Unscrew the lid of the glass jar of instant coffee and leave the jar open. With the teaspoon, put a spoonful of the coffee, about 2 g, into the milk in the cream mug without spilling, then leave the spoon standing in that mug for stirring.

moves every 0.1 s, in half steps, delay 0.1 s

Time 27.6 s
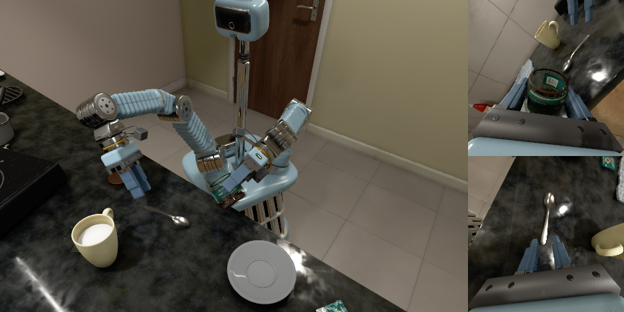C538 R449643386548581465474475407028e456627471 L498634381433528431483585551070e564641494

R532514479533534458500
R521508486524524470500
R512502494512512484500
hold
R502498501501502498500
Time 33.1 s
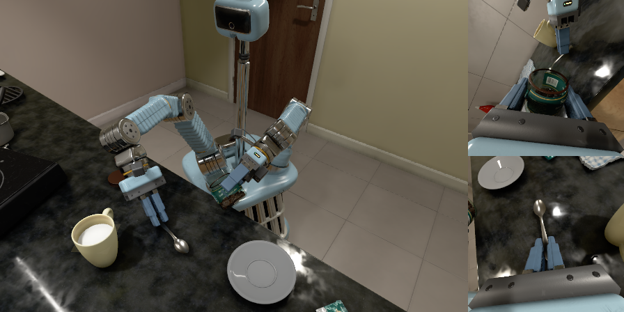C538 R462647371542576450424500435012e458625475 L498634381435527429491590543070e564640495

R524444593510500510500 L503494502470500476500
R525446607511500511500 L502494504470500474500
R527448611513498510500 L500494503471500475500
R527450611513498510500 L500494503475500477500
R527450611514498511500 L502494501478500483500
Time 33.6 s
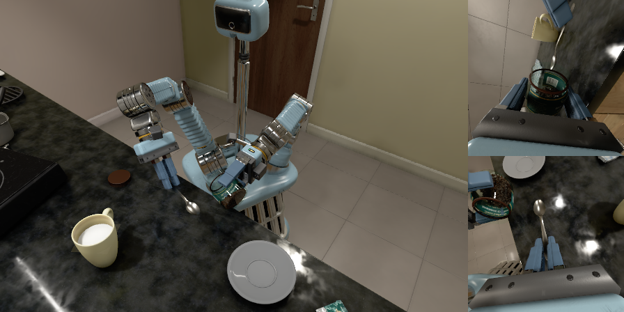C538 R467636392537582456424500435012e455623488 L499634381440523424508597523070e565638498

R527450608513498510500 L502496501486500489500
R525452601513498510500 L502496501
R521462580511498506500 L500496503497500498500
R515474555509498505500
R508486529
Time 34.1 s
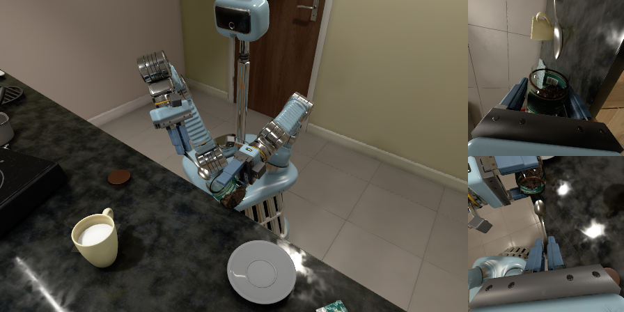C538 R472626415531588464425500434012e453623499 L499634381441521422515598515070e566637499

hold
R502496504
hold
hold
hold
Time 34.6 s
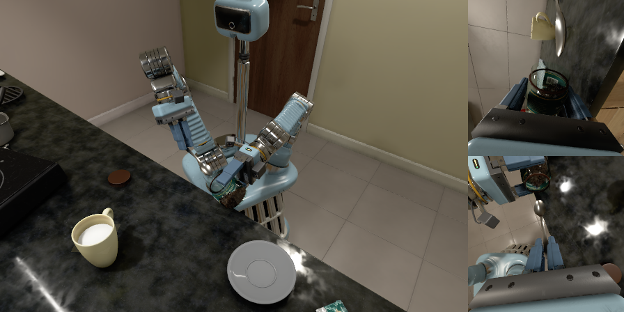C538 R473626416531589466425500434012e453623499 L499634381441521422515598515070e566637499

hold
hold
hold
hold
R505496497500500503500
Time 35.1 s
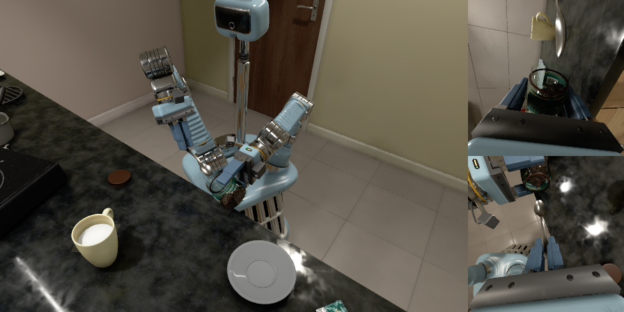C538 R473626416531589466425500434012e453623499 L499634381441521422515598515070e566637499

R511496489502500504500
R524500476505500504500
R530504468506502505500
R536510464
R536514464
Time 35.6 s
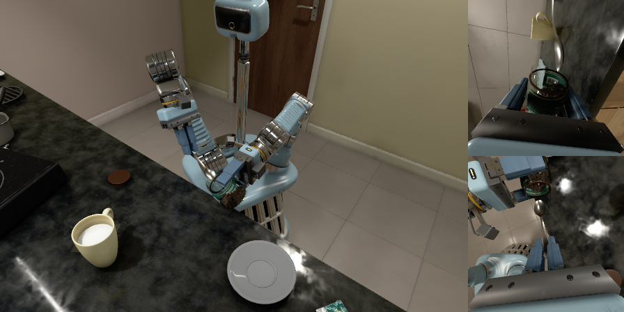C538 R478627410527591469424500435012e456622491 L499634381441521422515598515070e566637499

R532516466495500496500
R529514470492500494500
R527512473491500493500
R525510474489500491500
R524512476487500490500
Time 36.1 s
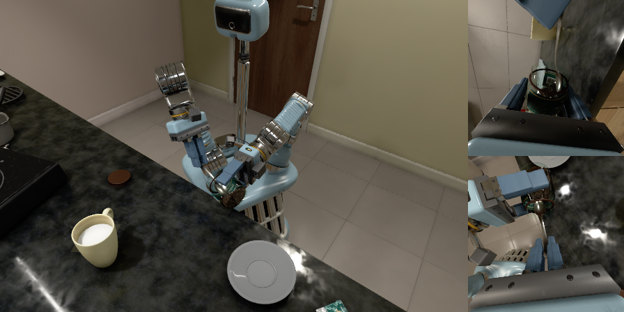C538 R485631402531588464424500434012e457622490 L499634381441521422515598515070e566637499

R522512479486500489500
R514514486483500486500
R510518490478500480500
R504520498471500475500
R503520500468500472500 L500496503
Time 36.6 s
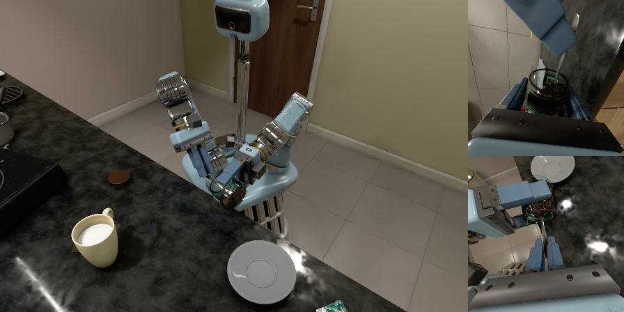C538 R488636398542577452424500434012e453623499 L499634381441521422515598515070e566637499

R502516501467500471500
R504514501467500471500
R504510501468500472500
R503504500470500476500
R500498503480500484500
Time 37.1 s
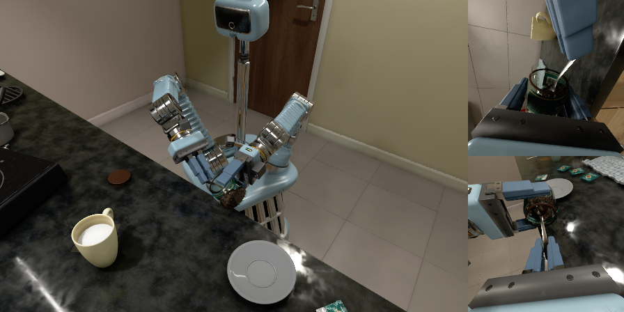C538 R489640397556551435424500434012e445627513 L499634381441521422515598515070e566637498

R497490508
R493482512506500505500
R489478514516500512500
R488476519518500516500
R485478522516500515500
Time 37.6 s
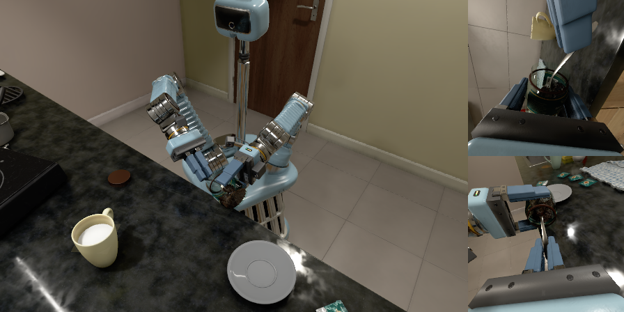C538 R487637400555555437424500434012e446627513 L499634381441521422515598515070e566637498

R479486529513500510500
R473492535508500506500
R469496539503500502500
R468498541
R468500541502500501500
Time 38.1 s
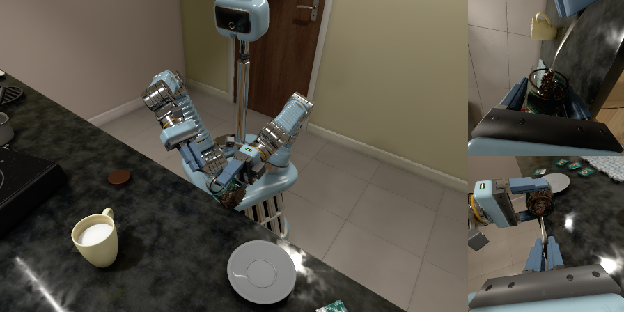C538 R481635407552561440424500435012e446627517 L499634381441521422515598515070e566637498

R469500539
R473498535e487512523
R476498530
R483498522
R489498517
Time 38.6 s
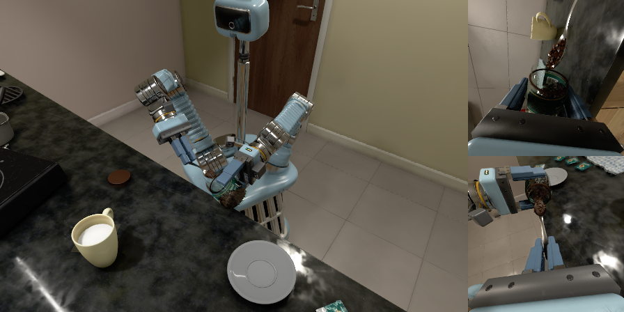C538 R474636414551562441424500435012e444630523 L499634381441521422515598515070e566637498

R495496509
hold
R500496503
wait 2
R497492500
R490488497500502500500
R479482491500506500500
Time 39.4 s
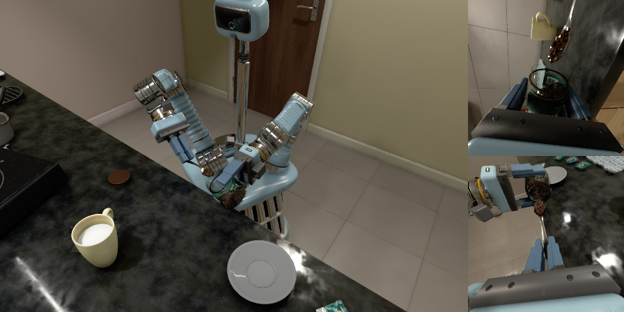C538 R473635415551562441424500435012e444630523 L499634381441521422515598515070e566637498

R470476486500510500500
R462470480500512500500 L495496506503500505500
R456466475499514502500 L484494510510498513500
R454466468499516502500 L468492518519498525500
R452470464500516500500 L455492525527498534500
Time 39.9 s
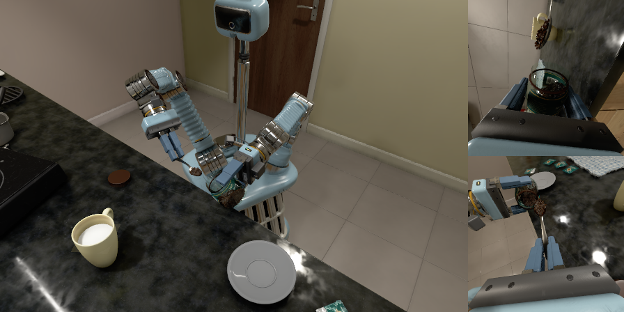C538 R466631411547562437420500440012e446628520 L498634381441521422511598518070e565637499

R453474456500516500500 L442492531535498543500
R453478450500518500500 L432494535543498549500
R452482444499520502500 L427496537545498553500
R452486442499520502500 L430498537546498552500
R450490440499518502500 L430502537546498549500
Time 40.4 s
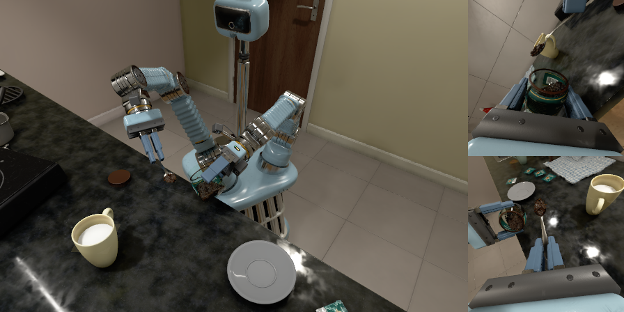C538 R454625398536563431412500453012e449624507 L482633389434521428474584548070e557637501

R450492440500518500500 L430504537547498547500
R449496439500518500500 L429510538548496548500
R449496439500518500500 L430514537548496548500
R450498440499518502500 L430518537550498547500
R449498442499518502500 L432518535549498544500
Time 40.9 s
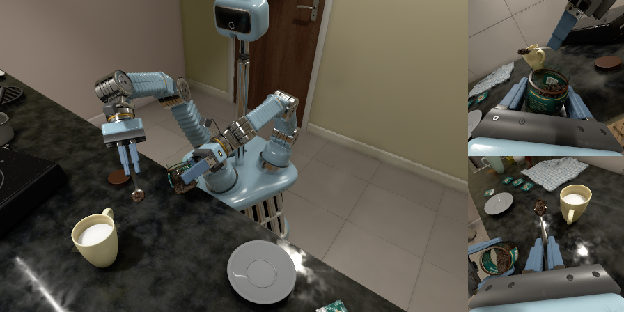C538 R441625383526564427406500466012e453623491 L465636397427521435447543573070e549637502

R452498444499516502500 L438520533546498539500
R454498448500514500500 L446524529540498534500
R462496457500510500500 L464524520528500522500
R469496468499508502500 L479520514517500514500
R480494480 L491514508508500506500
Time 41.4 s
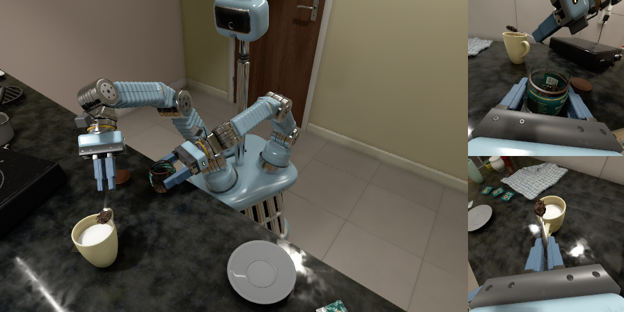C538 R432625372518564425403500476012e455625477 L453642402423521440440504580070e545638502

R487496490498504499500 L498508506
L502502504
hold
hold
hold
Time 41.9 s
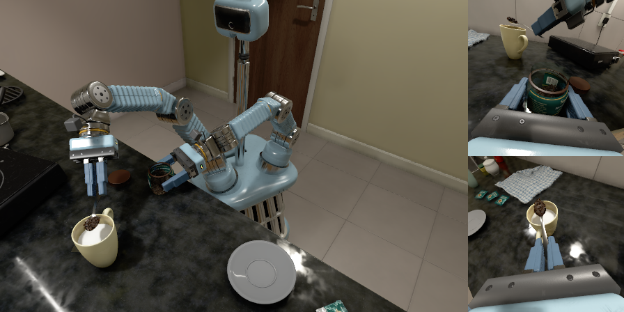C538 R429625368516564425402500479012e456627472 L452644403422521441439500580070e546639502

hold
L500498503
hold
hold
hold
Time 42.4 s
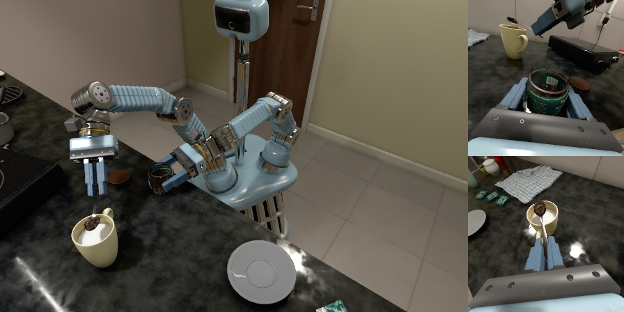C538 R429625368517564425402500479012e456627472 L452644403422521441439500580070e546639502

L500496503
hold
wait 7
R499498502497496508500 L500496503500500500524
R494498501494492518500
R488500499487486533500 L502498504
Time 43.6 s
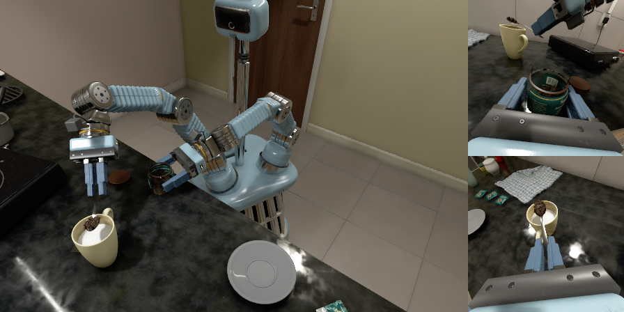C538 R428625368516563424403497478012e456627472 L452644403422521441439500580081e546639502

R482502496482482545500 L503498505
R479502494479478552500 L514494514
R478498493478476557500 L527486521
R476494491477474558500 L546476536
R478490493480474558500 L561470546
